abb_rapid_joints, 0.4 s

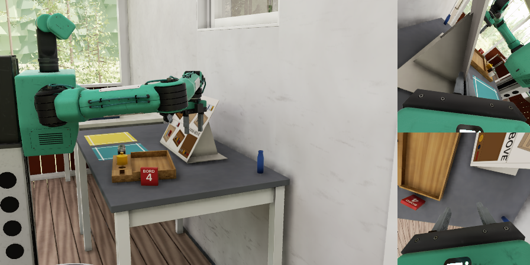R joints 96 25 -90 92 95 -94 -49, 605 -74 183, 0 -2 -100, 90 44 -1, 64. L joints 60 54 -56 47 144 -105 -69, 631 460 119, -8 -96 -26, -86 -6 50, 3. Torso joints 573. Base. Camera 155 -1697 546, 27 94 -22, 96 -28 -1
T_ROB_R: MoveAbsJ [96.1,25.4,-89.5,92.0,95.2,-93.7,-49.2], vmax, fine, tool0;
T_ROB_R: g_MoveTo 63.8;
T_ROB_L: MoveAbsJ [59.9,54.1,-56.1,46.5,144.1,-104.5,-68.7], vmax, fine, tool0;
T_ROB_L: g_MoveTo 2.9;
Set_torso [573.0];
Set_base [0.0,0.0,0.0];

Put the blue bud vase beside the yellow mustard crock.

T_ROB_R: MoveAbsJ [97.3,21.1,-93.1,75.7,88.5,-94.1,-71.0], vmax, fine, tool0;
T_ROB_L: MoveAbsJ [59.5,53.9,-55.7,46.1,145.0,-104.9,-69.1], vmax, fine, tool0;
T_ROB_L: g_MoveTo 0.0;
Set_torso [573.9];
Set_base [0.1,-0.1,0.0];
